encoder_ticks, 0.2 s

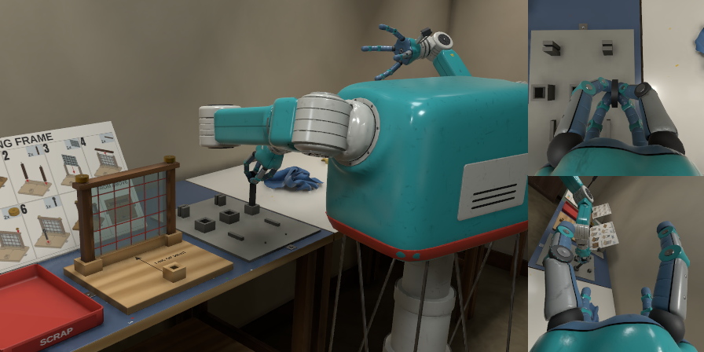R joints 49 50 7 81 -53 87 -139, 496 -288 451, 10 99 -7, 99 -10 7, 126, tips 0 -73 123, 72 0 123, 0 72 123, -72 0 123. L joints 77 25 -77 85 -138 84 49, 579 72 111, 59 15 -79, 71 -55 43, 6, tips 0 8 122, 12 0 122, 0 -12 123, -9 0 122. Torso joints 459. Base. Camera -737 916 599, 79 -53 -30, -55 -84 4
2605,2616,2123,2967,1445,3037,464,126,0,-73,123,72,0,123,0,72,123,-72,0,123,2928,2328,1170,3011,475,3000,2601,6,0,8,122,12,0,122,0,-12,123,-9,0,122,459,0,0,2048

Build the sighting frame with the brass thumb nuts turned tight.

2605,2616,2123,2967,1445,3037,464,126,0,-73,123,72,0,123,0,72,123,-72,0,123,2930,2330,1171,3013,476,3002,2601,0,0,-22,95,-28,0,81,0,30,78,29,0,81,459,0,0,2048
